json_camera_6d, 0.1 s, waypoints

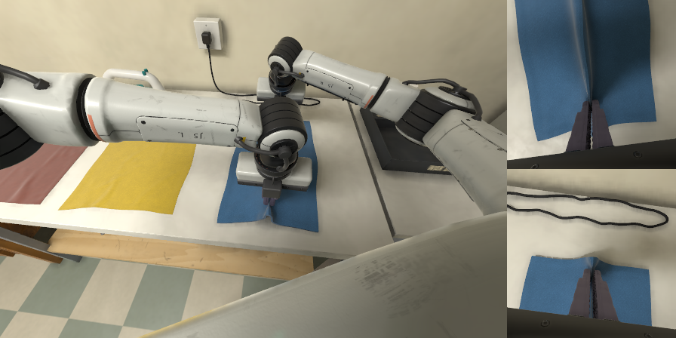R 83 -186 677, 5 23 97, 99 10 -8, 6. L 39 75 478, 2 50 87, 99 10 -8, 4. Base. Head -17 52. Camera 466, 0 -61 -79
{"right": {"position": [0.083, -0.186, 0.677], "rotation": [0.117, -0.969, 0.220, 0.992, 0.102, -0.076], "gripper": 0.006}, "left": {"position": [0.039, 0.075, 0.478], "rotation": [0.126, -0.863, 0.490, 0.992, 0.100, -0.080], "gripper": 0.004}, "base": [0.000, 0.000, 0.000], "head": [-0.305, 0.912]}

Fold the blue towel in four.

{"right": {"position": [0.108, -0.223, 0.611], "rotation": [0.131, -0.969, 0.212, 0.990, 0.115, -0.084], "gripper": 0.007}, "left": {"position": [0.065, 0.037, 0.413], "rotation": [0.138, -0.859, 0.493, 0.990, 0.110, -0.085], "gripper": 0.001}, "base": [0.000, 0.000, 0.000], "head": [-0.307, 0.911]}
